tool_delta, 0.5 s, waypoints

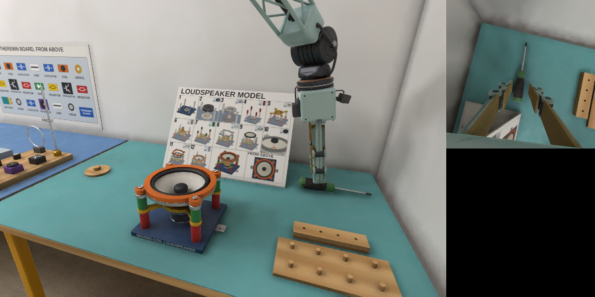R 283 310 641, 17 98 -3, -22 0 -98, 49. Camera 375, 1 36 93, 100 -2 0

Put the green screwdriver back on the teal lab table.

R515500411500500500531
